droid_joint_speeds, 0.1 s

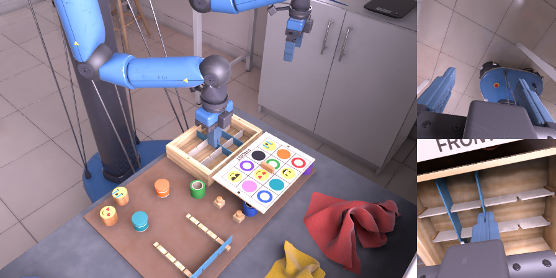R joints -9 -4 106 0 -102 26, 403 -164 798, 0 0 -100, -29 -96 0, 1. L joints 12 10 100 0 -110 -12, 481 300 855, 0 0 -100, 0 -100 0, 94. Torso joints 693. Base. Camera 702 -821 1490, -31 65 -69, 90 43 0

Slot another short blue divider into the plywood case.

[0.00, 0.00, 0.00, 0.00, 0.00, 0.00, 0.83, 0.00, 0.00, 0.00, 0.00, 0.00, 0.00, 0.00, 0.000, 0.000, 0.000, 0.00]
